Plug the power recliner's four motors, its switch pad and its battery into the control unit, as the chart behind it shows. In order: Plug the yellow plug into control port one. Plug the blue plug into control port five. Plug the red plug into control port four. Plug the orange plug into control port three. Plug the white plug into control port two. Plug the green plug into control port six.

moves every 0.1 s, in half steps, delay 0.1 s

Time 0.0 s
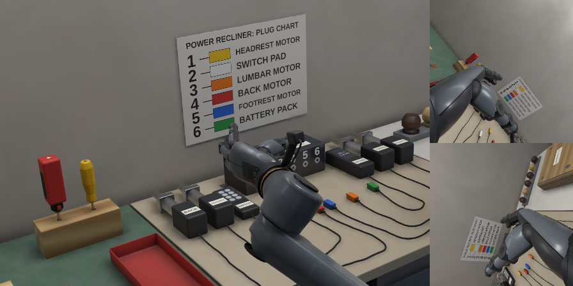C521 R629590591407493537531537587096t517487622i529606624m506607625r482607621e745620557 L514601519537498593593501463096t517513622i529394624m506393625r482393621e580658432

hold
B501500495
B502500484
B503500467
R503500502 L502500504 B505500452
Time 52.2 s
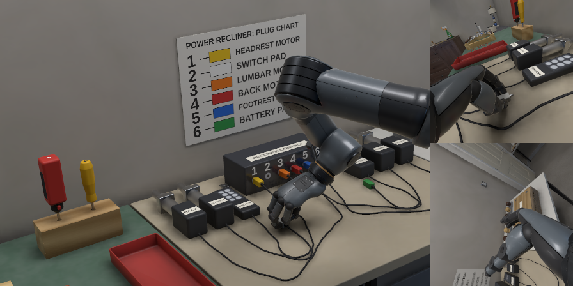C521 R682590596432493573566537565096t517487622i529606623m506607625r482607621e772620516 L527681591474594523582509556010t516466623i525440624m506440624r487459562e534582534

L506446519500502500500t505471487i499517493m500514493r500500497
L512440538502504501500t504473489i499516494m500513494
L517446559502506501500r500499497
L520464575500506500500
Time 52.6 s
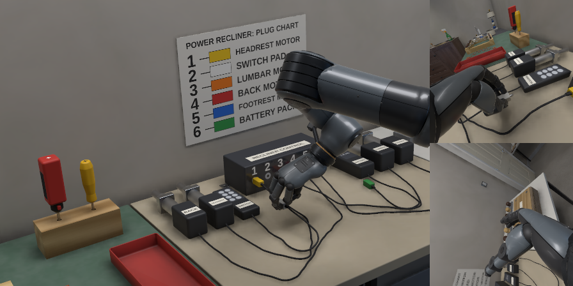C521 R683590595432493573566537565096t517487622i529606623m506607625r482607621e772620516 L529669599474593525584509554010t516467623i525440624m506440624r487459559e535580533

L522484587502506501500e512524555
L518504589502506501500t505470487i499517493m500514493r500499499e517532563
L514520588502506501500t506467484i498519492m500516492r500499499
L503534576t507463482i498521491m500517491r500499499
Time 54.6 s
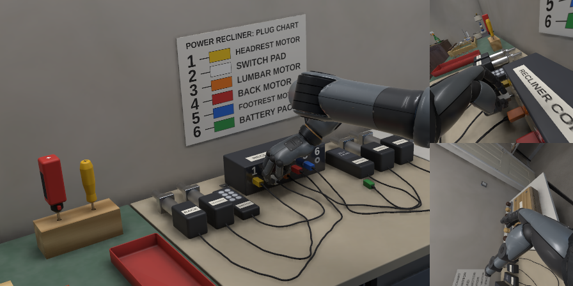C521 R682590596432493573566537565096t517487622i529606623m506607625r482607621e772620516 L527674637475593527586509550010t516467623i525441625m506441624r486456556e545596558

L496502512503494502500
L497502515505494503500t505471488i499517493m500513494r500501501
L497504518505494503500t506467485i498519492m500515493
L496504519t507464482i498521490m500517491
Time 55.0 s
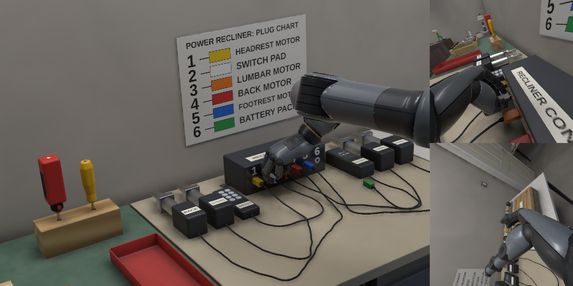C521 R683590595432493573566537565096t517487622i529606623m506607625r482607621e772620516 L527674638472592528584509554010t515467623i525441625m506440624r486457556e546598560

L495504518503498500500t508462480i498522489m500518490
R499502504 L495504518503500500500i498522490
L497504515m500518491
hold
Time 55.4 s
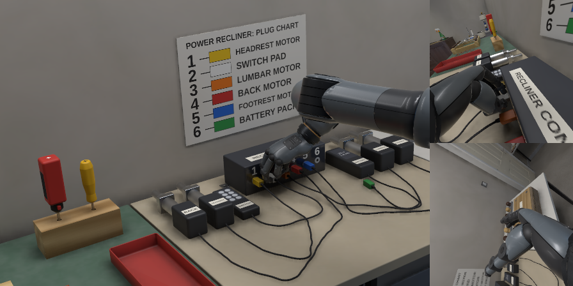C521 R683590595432492573566537566096t517487622i529606623m506607625r482607621e772620515 L526674639472592528583509555009t515466622i525441624m506440624r486457557e547598561

hold
hold
L500502507500506497500
L501500498498510496500
L502500497497510498500
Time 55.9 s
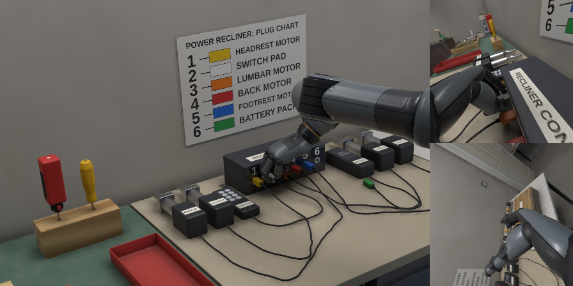C521 R683590595432493573566537565096t517487622i529606623m506607625r482607621e773620515 L526674639473592528584509553010t515466623i525441624m506440624r486457557e546597560

L502500497t506462480i498521491
R500498500 L501500496
hold
R500500500 L502500497
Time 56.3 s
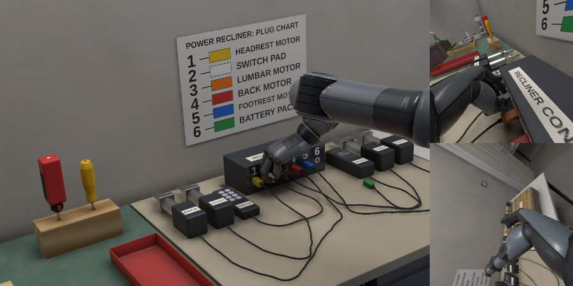C521 R683590596432493573566537565096t517487622i529606623m506607625r482607621e772620516 L526674639474593528586509550010t516466623i525440625m506441624r486457557e546597559

hold
L502500497498502499500t504470487i499516493m500514493
Lt501489497i500506498m500505498
Lt500501500i500499500m500499500
Lt500501500i500499500
